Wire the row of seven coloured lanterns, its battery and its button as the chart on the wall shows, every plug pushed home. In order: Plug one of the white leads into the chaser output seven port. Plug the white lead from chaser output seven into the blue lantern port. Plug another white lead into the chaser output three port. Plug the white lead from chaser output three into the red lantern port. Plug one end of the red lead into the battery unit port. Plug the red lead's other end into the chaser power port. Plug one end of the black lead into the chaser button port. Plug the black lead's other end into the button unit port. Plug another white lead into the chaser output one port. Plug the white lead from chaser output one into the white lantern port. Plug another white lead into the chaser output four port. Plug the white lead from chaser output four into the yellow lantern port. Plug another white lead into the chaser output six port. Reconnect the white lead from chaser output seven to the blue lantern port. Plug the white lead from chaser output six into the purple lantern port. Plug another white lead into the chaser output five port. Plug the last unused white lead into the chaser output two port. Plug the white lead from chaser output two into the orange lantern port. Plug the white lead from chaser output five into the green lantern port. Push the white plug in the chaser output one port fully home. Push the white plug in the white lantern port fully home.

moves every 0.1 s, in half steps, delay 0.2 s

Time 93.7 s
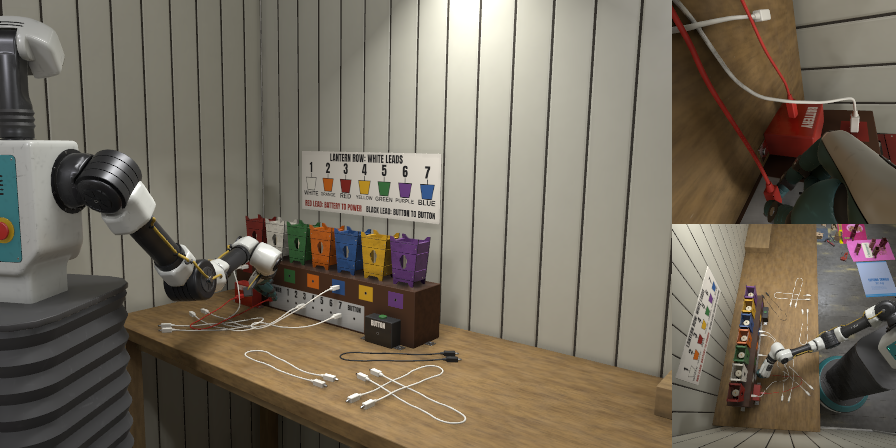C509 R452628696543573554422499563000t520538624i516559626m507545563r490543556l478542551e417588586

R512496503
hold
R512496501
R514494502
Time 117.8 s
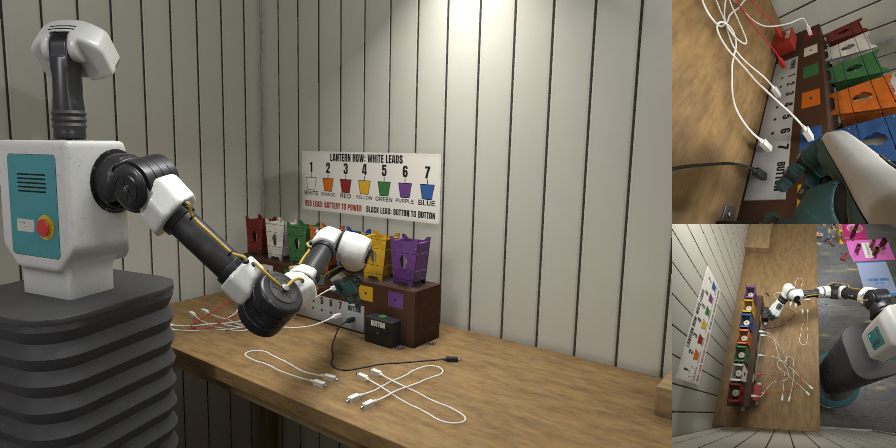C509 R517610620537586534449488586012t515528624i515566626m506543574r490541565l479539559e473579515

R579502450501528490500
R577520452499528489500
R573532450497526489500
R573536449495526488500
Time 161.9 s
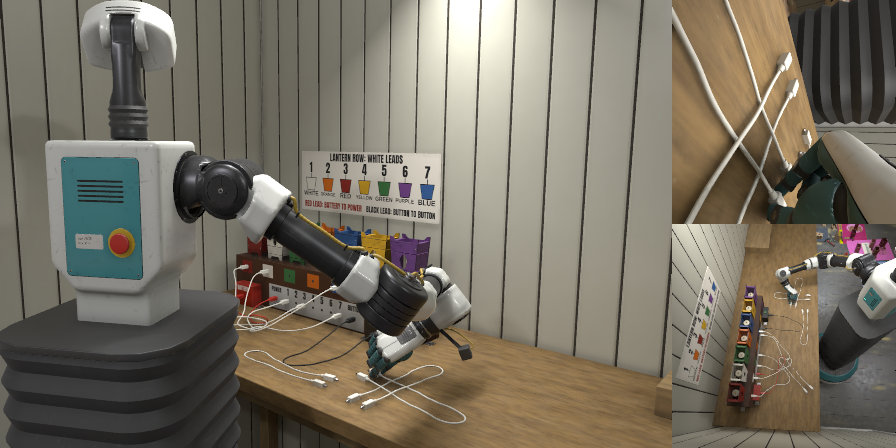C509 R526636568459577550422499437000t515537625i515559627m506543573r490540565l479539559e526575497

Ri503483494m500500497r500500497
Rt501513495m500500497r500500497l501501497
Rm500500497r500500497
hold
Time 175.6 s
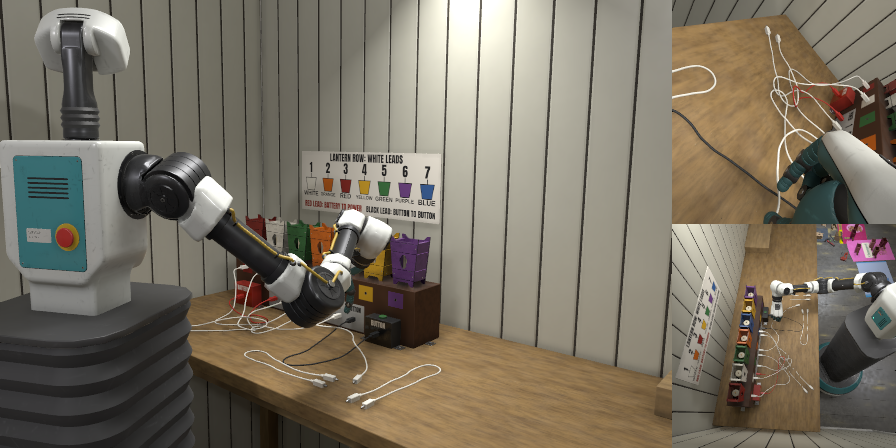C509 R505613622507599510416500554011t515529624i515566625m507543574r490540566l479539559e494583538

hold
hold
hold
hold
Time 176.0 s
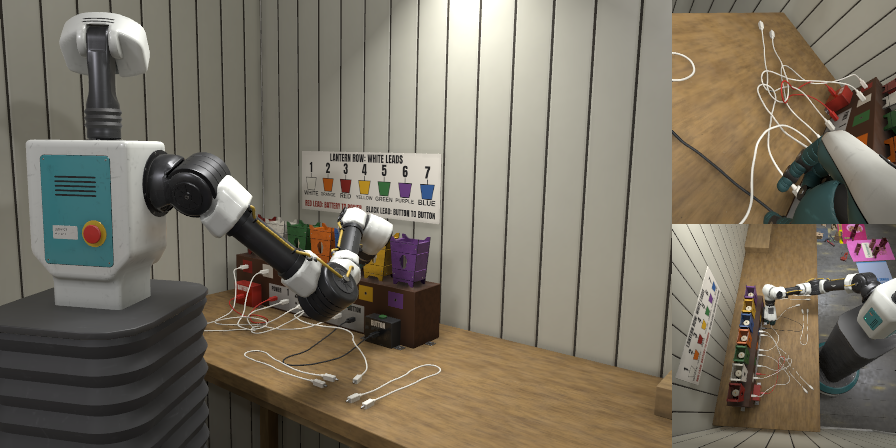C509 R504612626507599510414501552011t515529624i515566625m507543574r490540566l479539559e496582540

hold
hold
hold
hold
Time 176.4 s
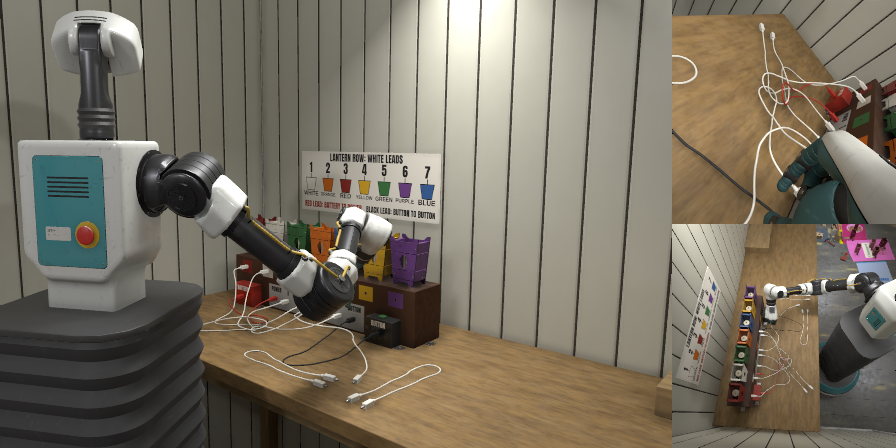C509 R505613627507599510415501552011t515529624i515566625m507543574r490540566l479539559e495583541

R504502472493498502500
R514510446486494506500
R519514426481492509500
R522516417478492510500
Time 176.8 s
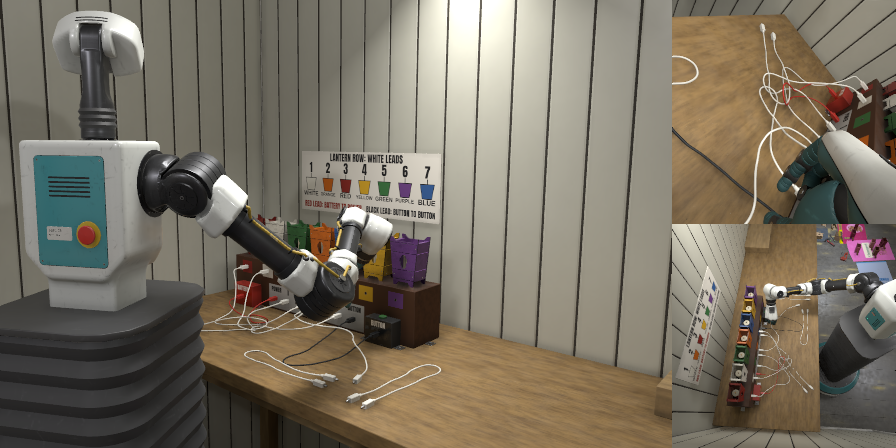C509 R506614623506600507414501551011t515529624i515566625m507543574r490540566l479539559e497581537

R522518411478492512500
R521518408476492512500
R519516408476492512500
R518518409478492512500
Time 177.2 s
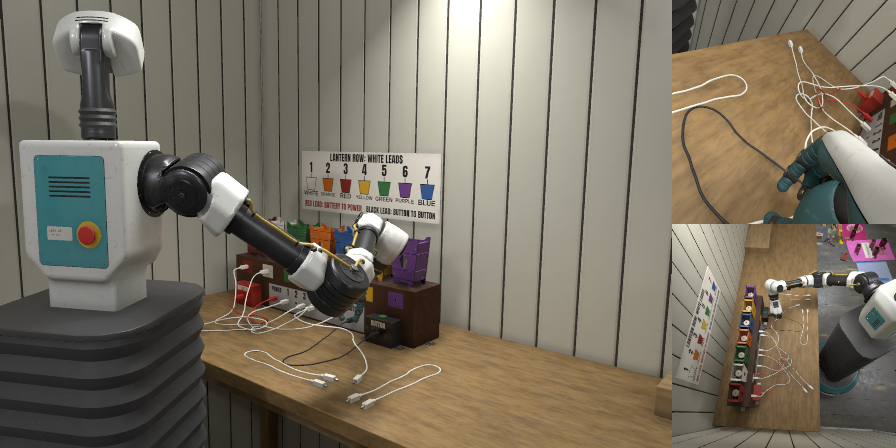C509 R511618604498600491411502545011t515529624i515566625m507543574r490540566l479539559e504574527

R516520409478494510500
R516522411478494510500
R513524418481494509500
R510524430485496508500
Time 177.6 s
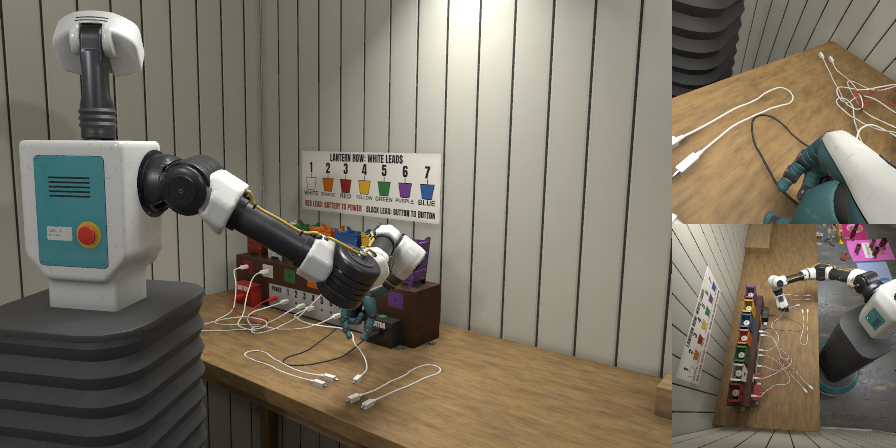C509 R515623583490596474408502540011t515529624i515566625m507543574r490540566l479539559e508568518

R508522444488498507500
R504518457491498504500
R500508477
hold
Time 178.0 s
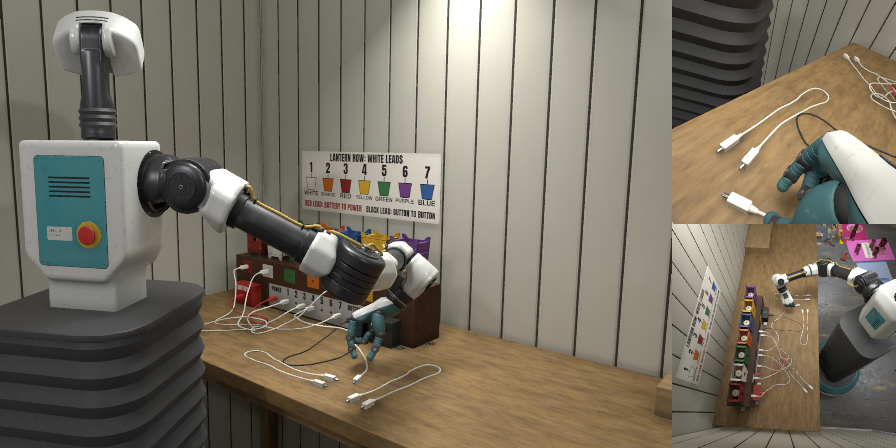C509 R517629568485592464407500537011t515529624i515566625m507543574r490540566l479539559e509566514

R498496501500500500500
hold
R496500499
R492508493500504500500
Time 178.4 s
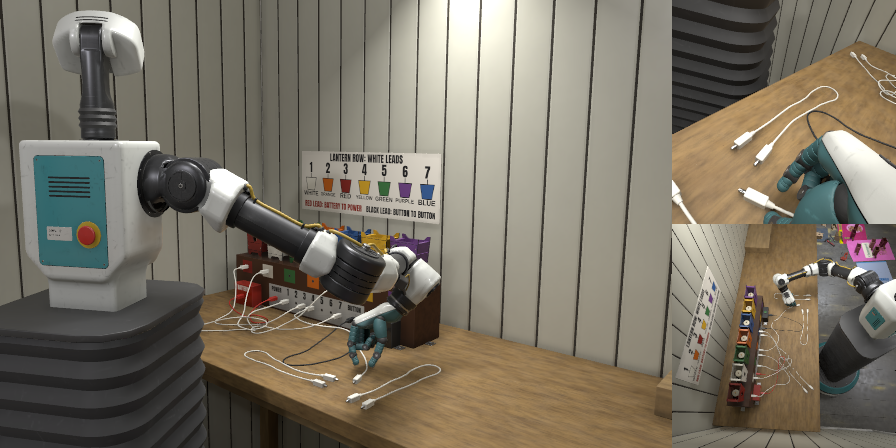C509 R518629567485592463407500537011t515529624i515566625m507543574r490540566l479539559e509566514

R487516488499506502500
R486520485499506502500
R487522488
R490518491500502500500
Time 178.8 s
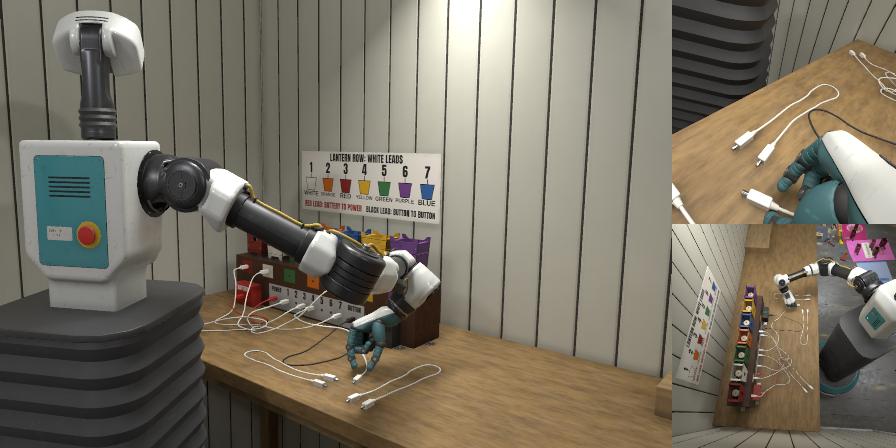C509 R516632565483591463408499539011t515529624i515566625m507543574r490540566l479539559e508566511

R493514494
R497506497
hold
hold
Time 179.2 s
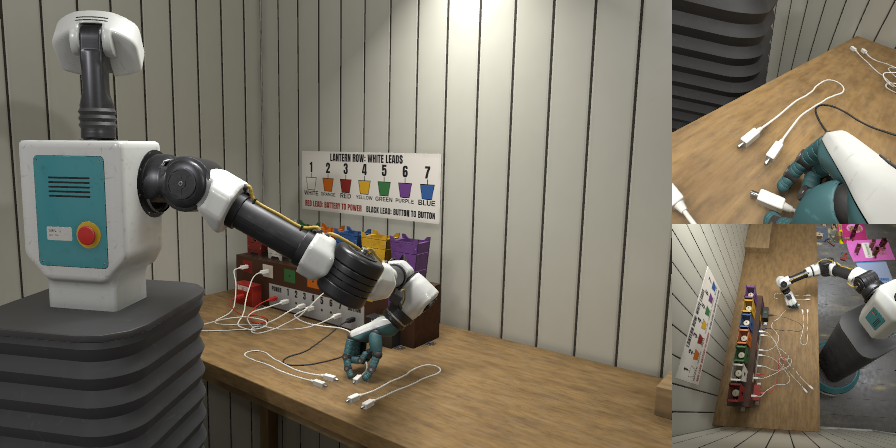C509 R515636563483591463409499541011t516529624i515565625m507543574r490540566l479539559e507567511

Rt499503500i500496500
hold
Rt499504500i500495500
Rt499504500i500495500
Rt499504500i500495500
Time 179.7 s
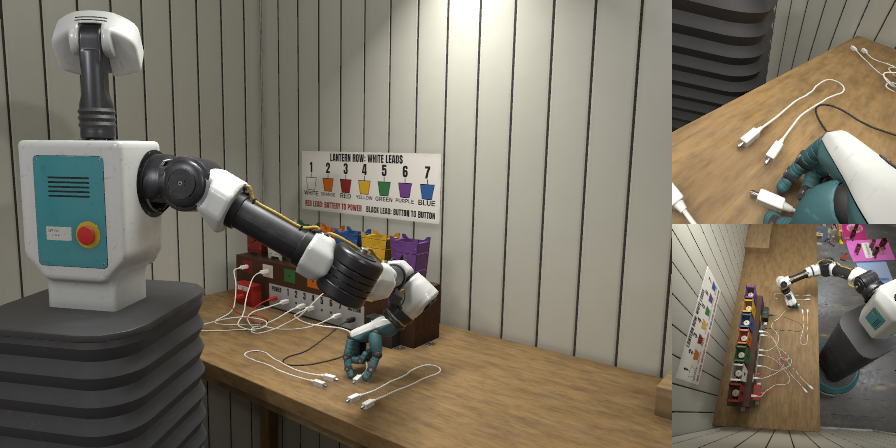C509 R515636563483591463409500541009t516530624i515563625m507543574r490540566l479539559e508567511

Rt499505500i501495500
Rt499506500i501494500
Rt499506500i501494500
Rt499504499i500498499
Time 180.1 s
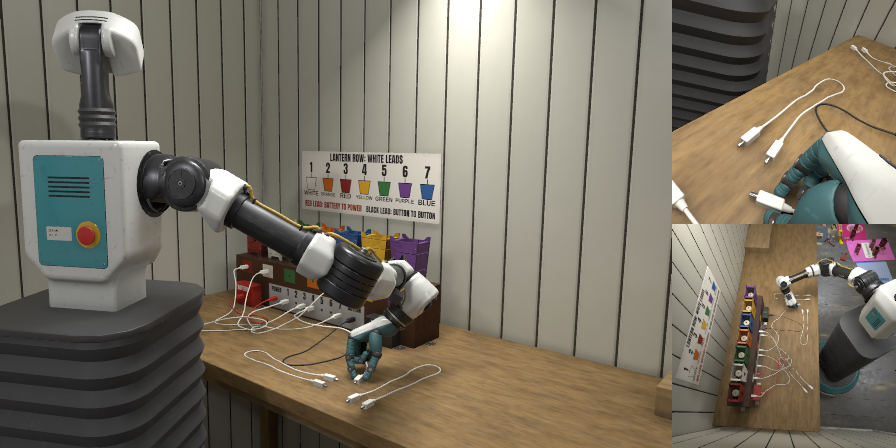C509 R515636563483591463409500541004t516531625i516557626m507543574r490540566l479539559e508567511

Rt500508497i501494497
Rt500514496i502490496m500500497r500500497l500500498
Rt500517495i502487495l501500497
Rm500500497r500500497
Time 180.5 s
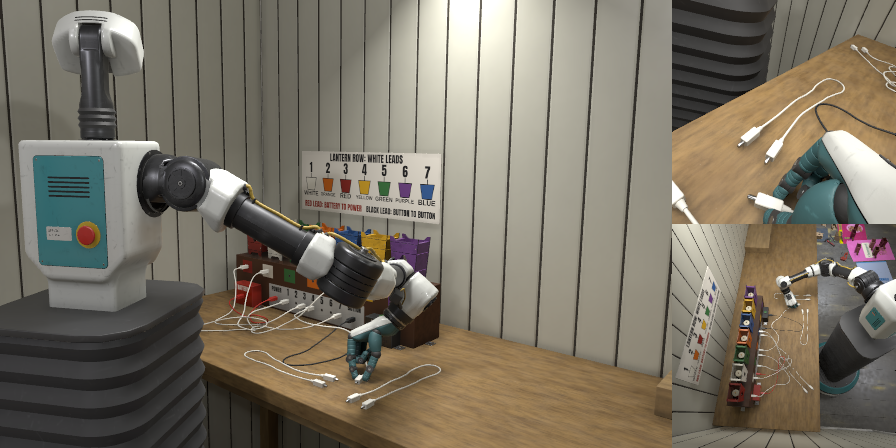C509 R515636563483591463409500541003t516532625i516555625m507543574r490540566l479539559e508567510

Ri502487495m500500497r500500497l501501497
Rt500516495m500500497
Rm500500497r499500497l500500498
Rm500500497r499500497l500500498
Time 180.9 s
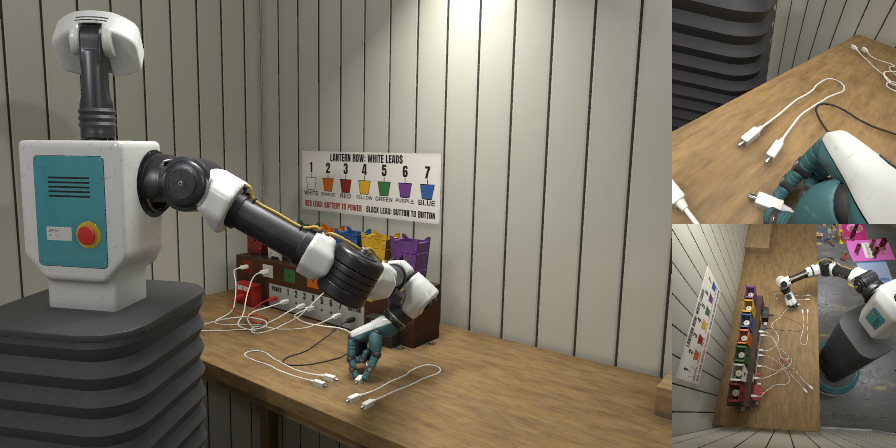C509 R515636563483591463409500541002t516532625i516554625m507543569r491540561l480540555e508567510

hold
Rm500500497r500501498l500501498
R496494501t501523492i504481492
R495480503t501526490i504478490m500501498
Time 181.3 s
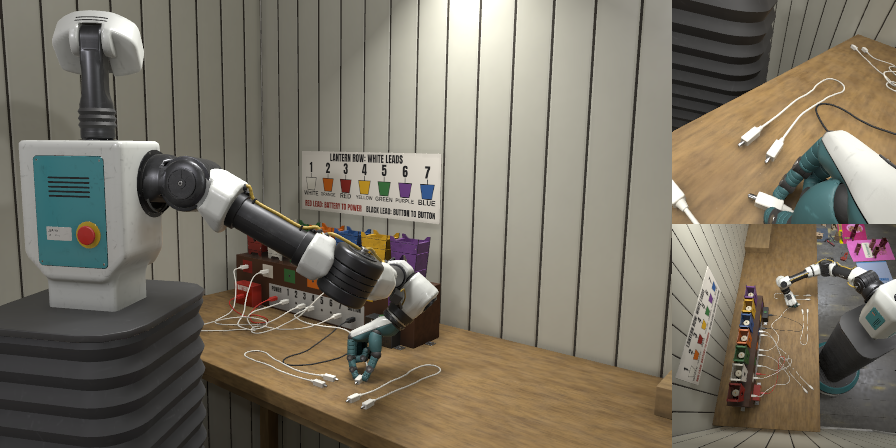C509 R515636563483591463409500541002t516532625i516554625m507544566r490540558l479540553e508567510

R497460516497508497500t502522492i504480492m500501498r500501499l500501499
R501440538491520489500t501515495i502487495
R505432556486532485500t501512497i502489496m500501499r500501499l500501499
R507434569483544480500r500501499
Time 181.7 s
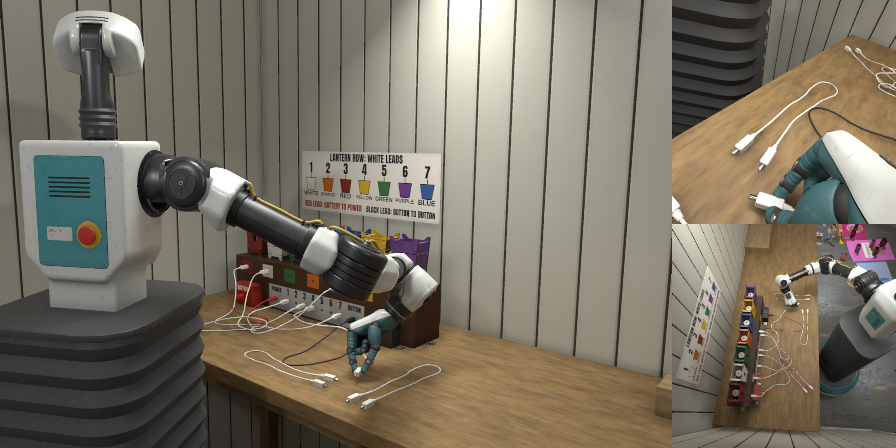C509 R515629567484591461412504547001t515534625i516555626m507545563r490542557l478541551e510561510

R506446573483548478500t501512496
R505454570485550479500r499501499
R504462566485552479500t501515495i502486494
R501468561488552478500t502517494i503483493
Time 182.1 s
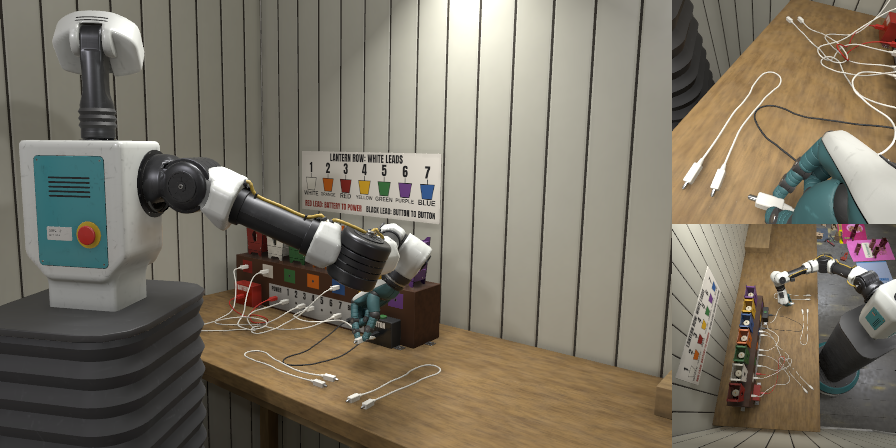C509 R517617582482588456435524572002t515534625i516555626m507545563r490543556l478542551e511561515

R500472558490552478500t502519493i503481492
R500478556492552479500t502522492i504479491
R499482552492552479500t502519494i501481492
R499484548494552477500t503521492i500479490
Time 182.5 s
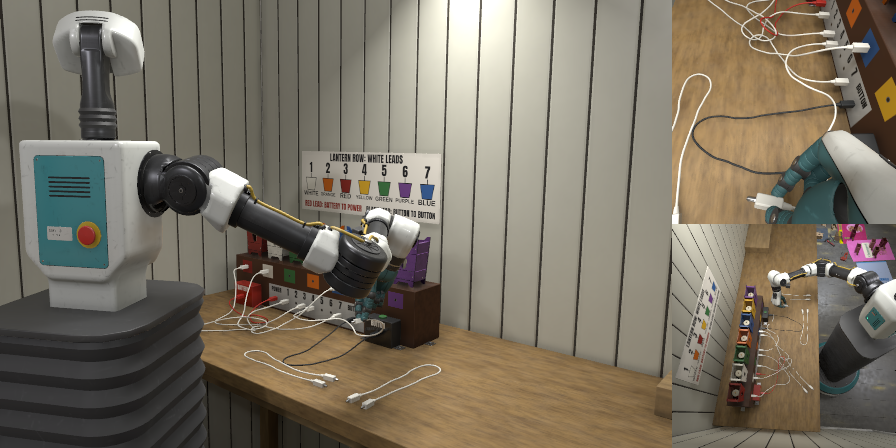C509 R517611595479587456472538588001t515534624i520555626m507545563r489543556l478542551e509566521

R497486545496552478500t504523491i500477488
R496488541497554480500t507523491i497476488
R495490538499554481500t510523491i501476488
R494492534500554479500i503477489
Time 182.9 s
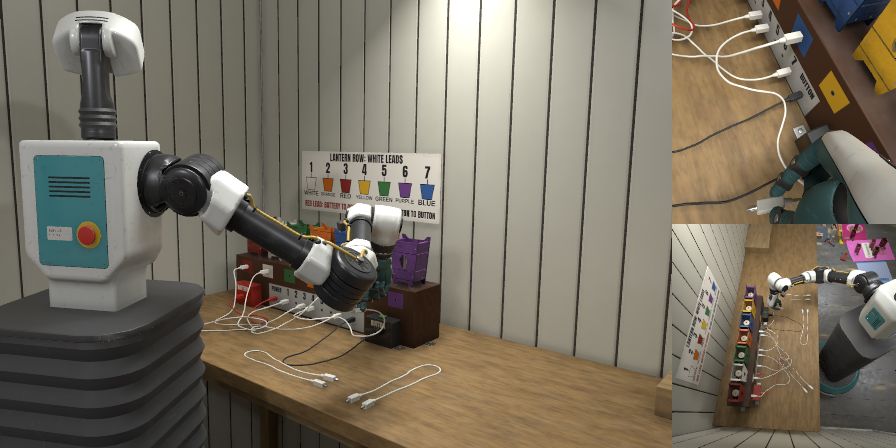C509 R517609605475589462515543589000t512535624i518555626m507545563r489543556l478542551e504575527

R494492529502554480500
R494492527504552480500
R493494523506552481500t502525490
R492496521505552483500
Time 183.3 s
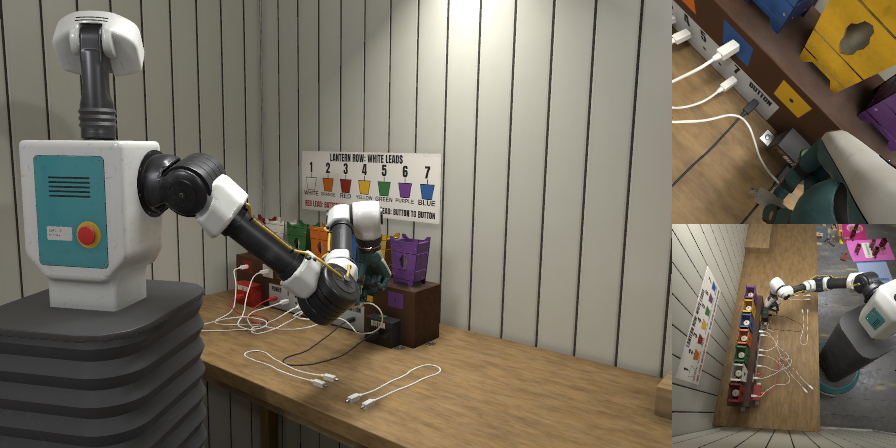C509 R517607613475593474556536575001t520534625i516555625m507545563r489543556l478542551e495584535

R491496518507552483500t500524490
R491498516509554482500
R492498514509552482500
R490498512512552481500
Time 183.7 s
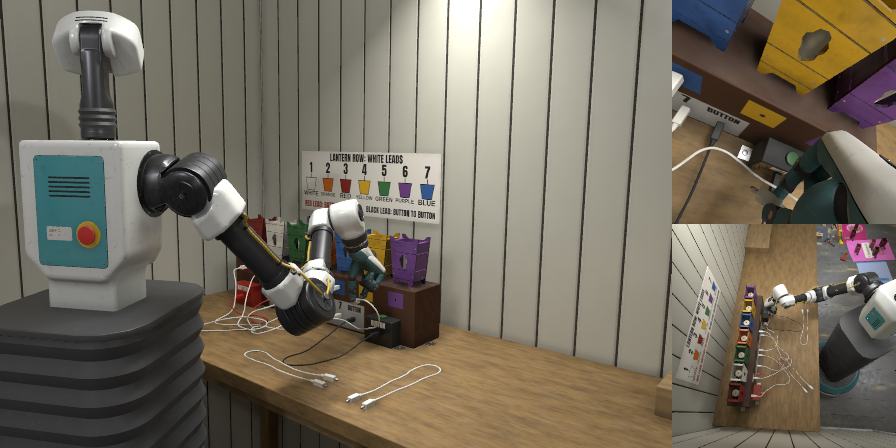C509 R516607618479597489585523548001t519534624i516555625m507545563r489543556l478542551e482593544

R488498511512552481500t499524491
R488500511512552481500
R486500511514552479500
R487500509515550477500
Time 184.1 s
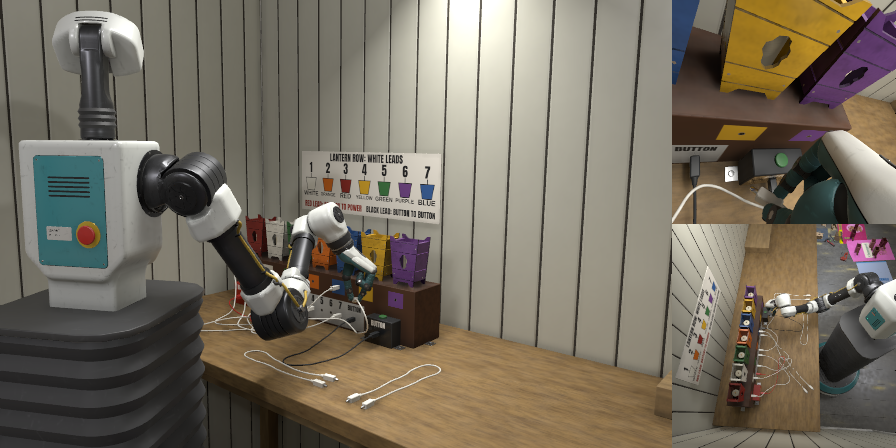C509 R514607621492600505599508511001t519534625i516555625m507545563r489543556l478542551e468598552

R485500508515550477500
R483500508515550477500
R481500507515548477500t499521492i504479491
R481500507516548475500t498519493i503481492
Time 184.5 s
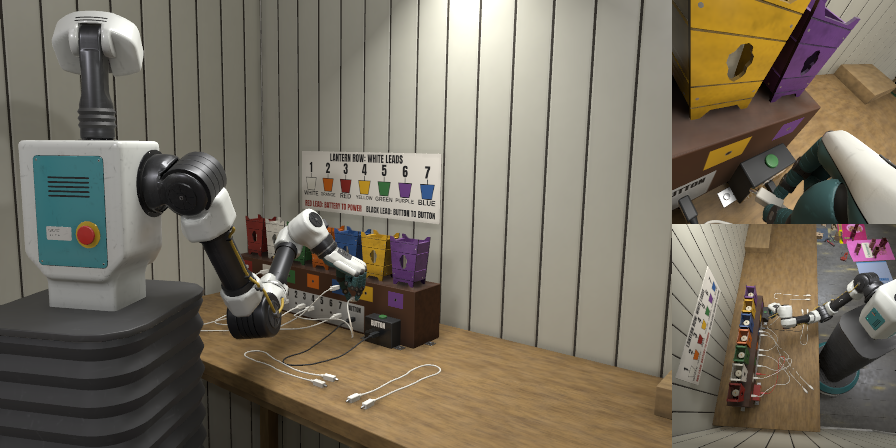C509 R512608624512598516596492473001t518534625i516555625m507545563r489543556l478542551e455601558

R485498510516546475500t497511496i502488495
R488498513516542475500t499510497
R497498518512532481500t505510497i494488495
R509498519505516491500t508511497i500488496
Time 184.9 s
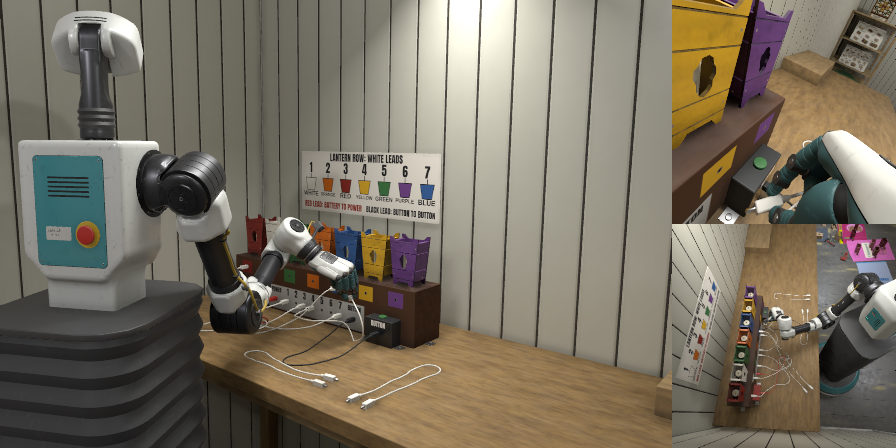C509 R510608626536591519578481441001t512534624i518555626m507545563r489543556l478542551e446599563

R516496517
R513498512t503512497i502489496
R506496508
Rt500512496
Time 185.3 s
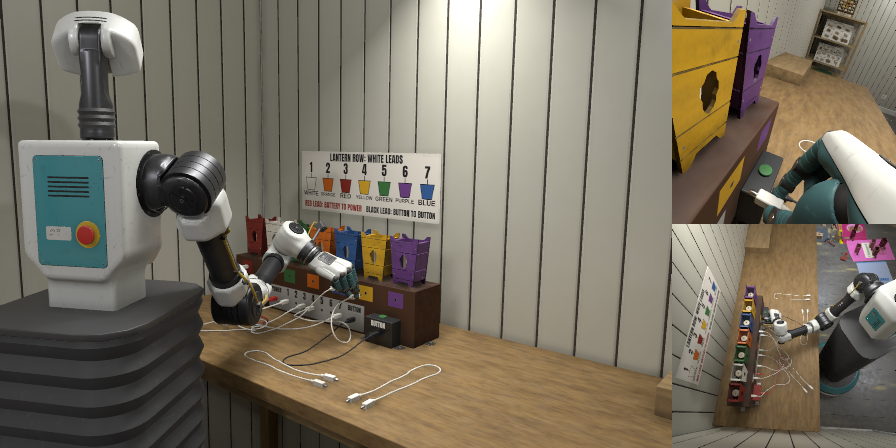C509 R513608630541590518573479435002t518533625i516555626m507545563r489543556l478542551e447596568

hold
R496496499501500498500
hold
hold
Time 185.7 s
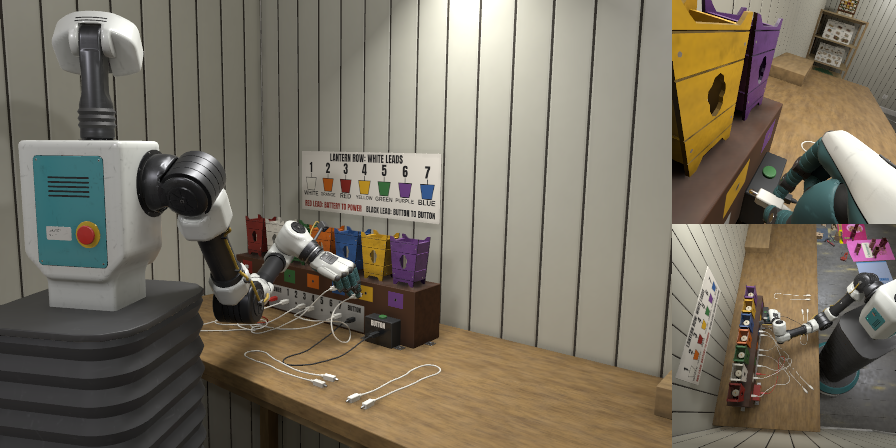C509 R513608631541589518573479435002t517534625i516555626m507545563r489543556l478542551e447596568

R502496499497498503500t500512496i502487495
R504496499491498508500
R506498502491498510500
R506498502491498510500
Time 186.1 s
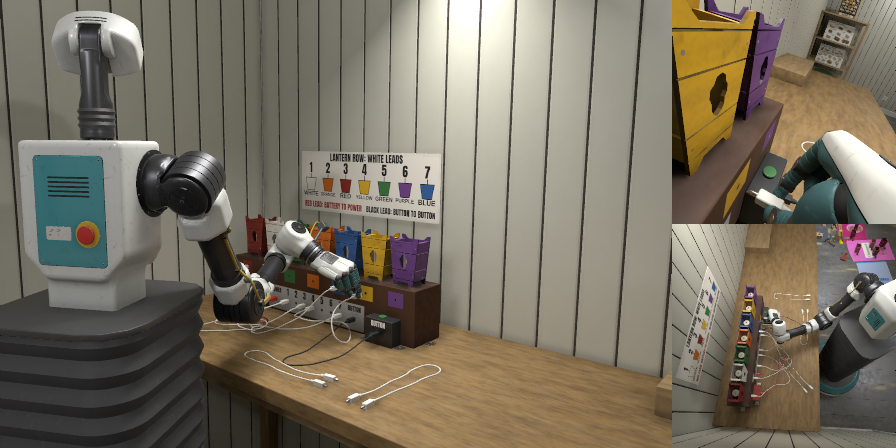C509 R514608631539591515574479436002t517533624i516555626m507545563r489543556l478542551e449595569

R505496504494498505500
R505496506
R505496506
R505496506500500500500
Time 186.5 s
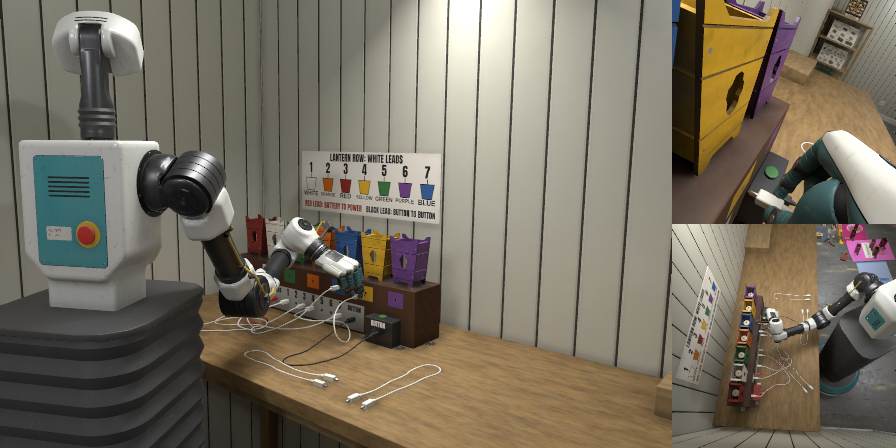C509 R515609632535593512576480438002t517533624i516555626m507545563r489543556l478542551e451593571

R505496506
R503496505
R502496507
R502498509t501515495i503485494
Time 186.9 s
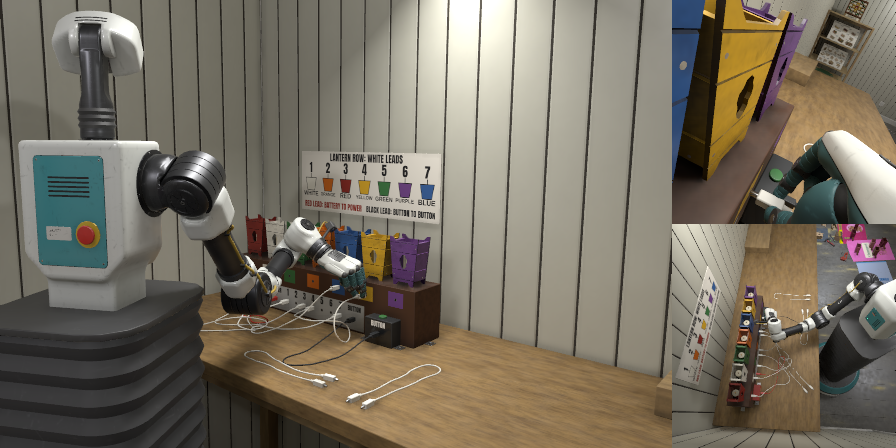C509 R517609633535593511576479438002t516533624i516555626m507545563r489543556l478542551e451592573

R502498507t502518495i503483493
Rt504520493i504480491
Rt504518494i503482492
Rt505520493i504480491
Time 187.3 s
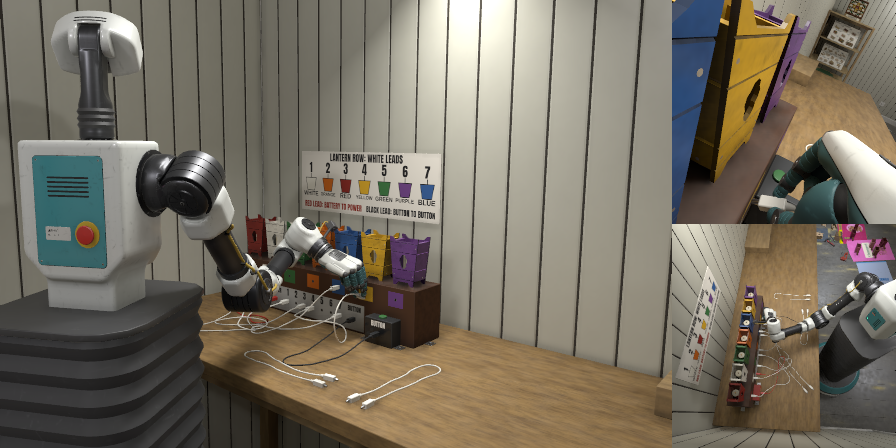C509 R517609635535593511576480438001t514534624i516555625m507545563r489543556l478542551e452591574

Rt505523492i504478490
Rt505521493i504481492
Rt504518494i503483493
Rt504515495i503485494
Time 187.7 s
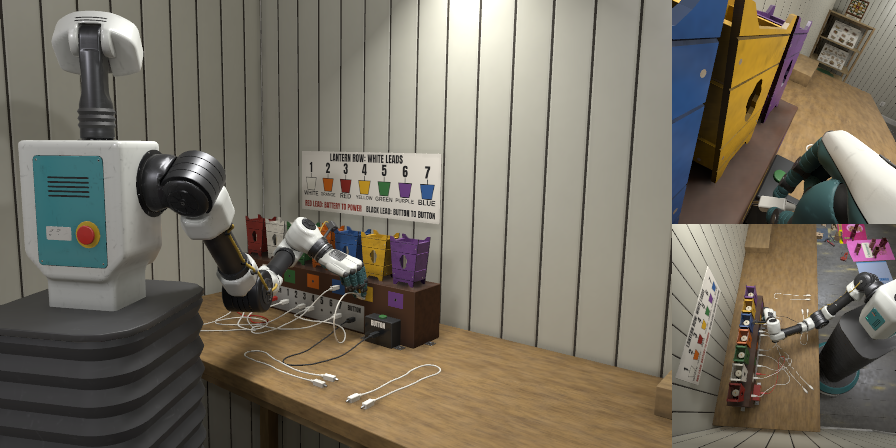C509 R517609635535593512576480438001t515534624i516555625m507545563r489543556l478542551e452591574

R497496497t504511497i502489496
R494496492t504510497i502490496
R491496487t502508498i501492497
R487496486t501508498
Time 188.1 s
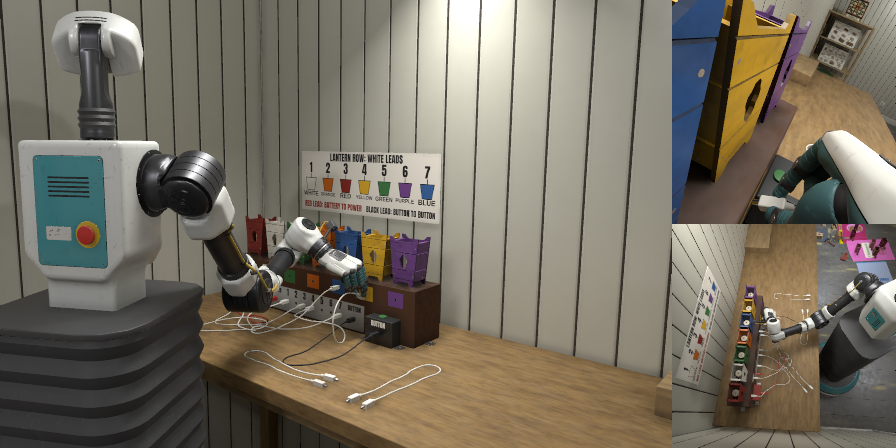C509 R517609634535593512576480438002t517533625i516555626m507545563r489543556l478542551e452592573

R486496485t500507498i501493498m500499501r500500501l500500501
R490496491m500499502r500500502l501499501
Rl501499502
Rm500500502r500499501
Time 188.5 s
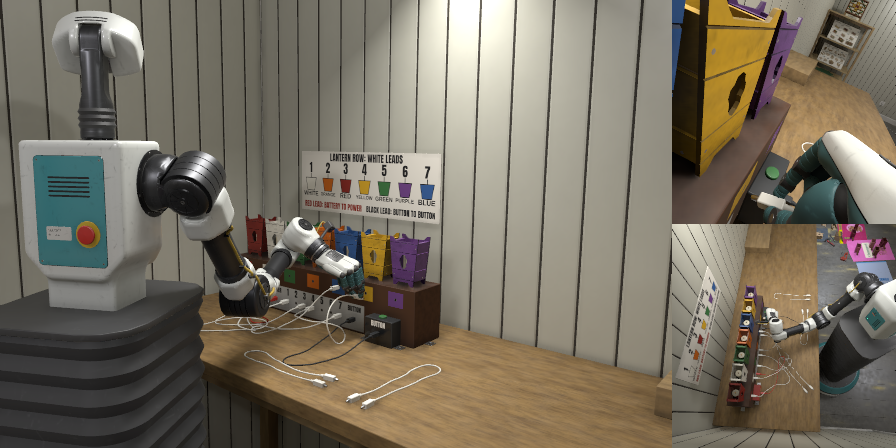C509 R515608632535593512576480438002t517533625i516556626m507545564r490543557l478542552e450594571

Rr500499501
R497496497503500497500t500506499
R495496496511500491500m500500501r500500501
R495498496520498483500i501493498l500500501
R495498496523498480500t500507498
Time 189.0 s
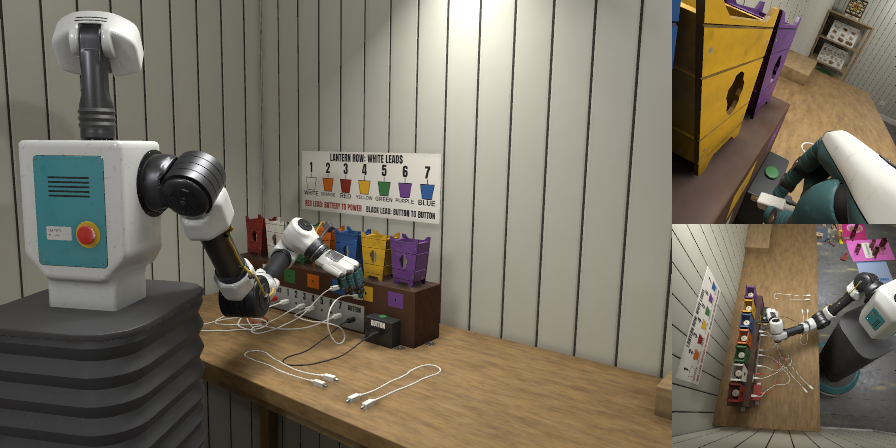C509 R515609632536592514575480438003t517533625i516555626m507545566r490542558l478541553e449595570

R495498494523498480500
R495498496520498483500
R495500496514500487500
R496498499
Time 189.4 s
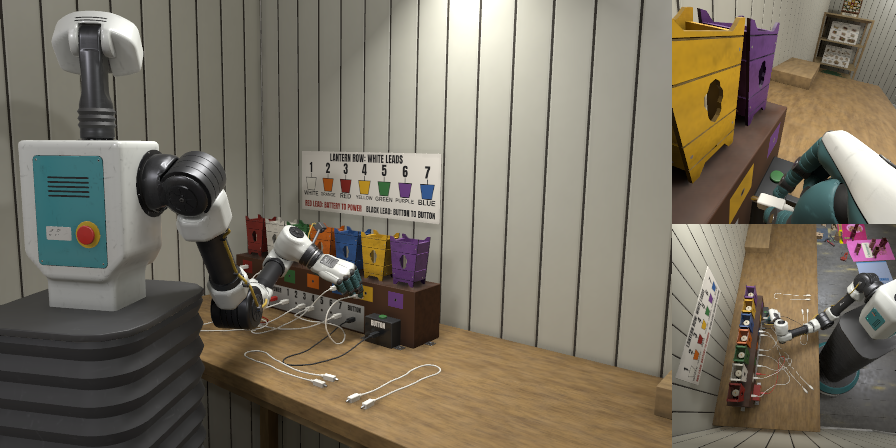C509 R515609632548583528573479435002t517533625i516556626m507545566r490542559l478541554e446600563

hold
hold
hold
R500496500503500497500
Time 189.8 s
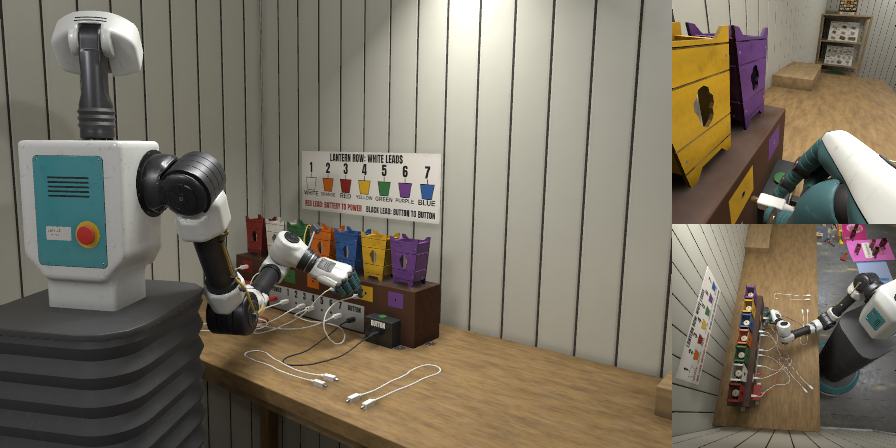C509 R515609632552579532572479434002t517533625i516556626m507545566r490542559l478541554e445600562

R503496503504500495500
R505496506503500497500
R504496507
R503496505
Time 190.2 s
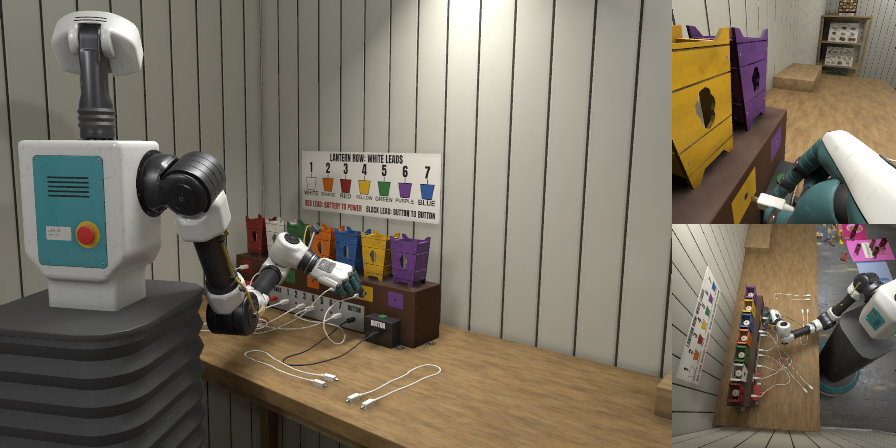C509 R516608633553578533572479434002t517533625i516556626m507545566r490542559l478541554e446600562

R503496505
hold
Rt501507498i501492497
Rt502509498i501491497m500500499r500500499l501500499
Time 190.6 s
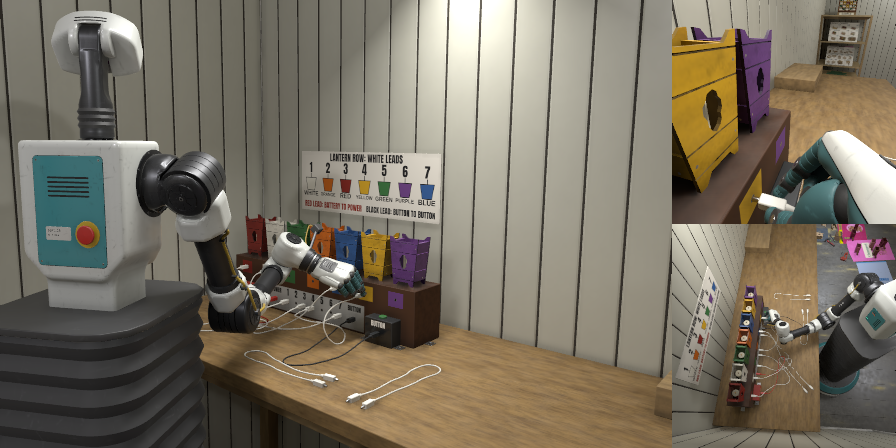C509 R517608634553578534572479434002t515533625i516556626m507545566r490542559l478541554e446600563

Rt502510497i501490496m500500498r500500498
Rt503514496i502487495r500501498l500501498
R501496502t504521492i504480491
R502496507t504526490i505475488
Rm500500499r500500499
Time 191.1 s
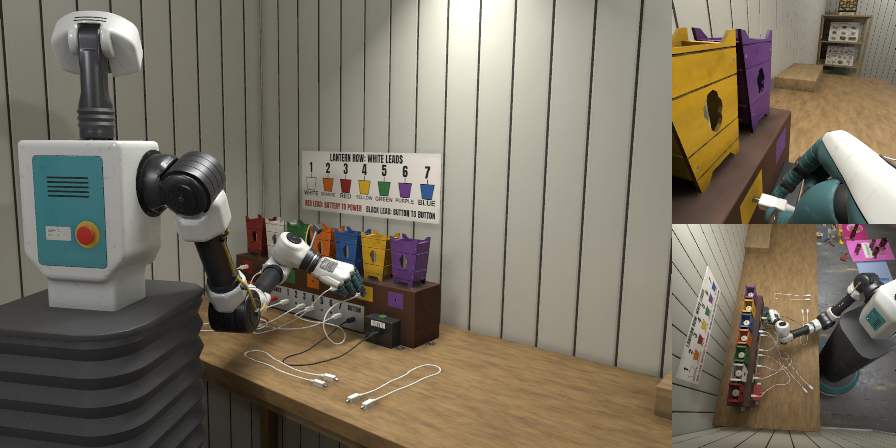C509 R517608634553578534572479434002t515533625i516555626m507545565r490542557l478541552e447599563

Ri505474487
Rm500500499
hold
hold
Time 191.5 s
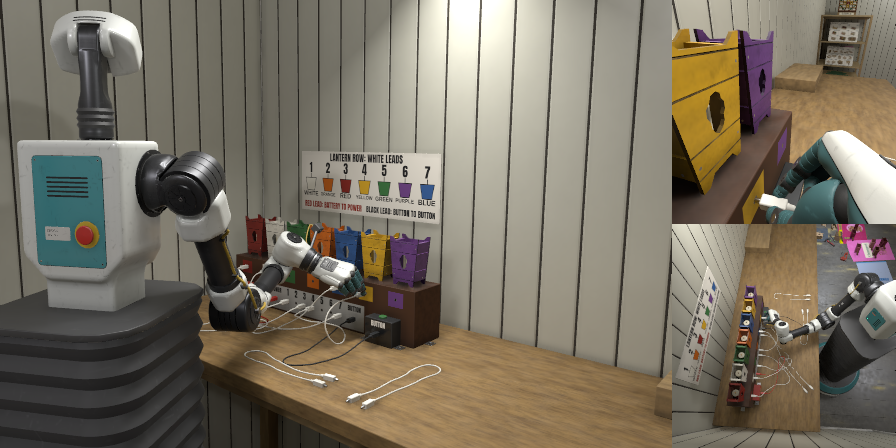C509 R517608634553578533572479434001t515534624i516555625m507545564r490543557l478542552e447599563

R502500507
R503500511
R504498514t506526490m500500499r500501499l500500499
R504498516
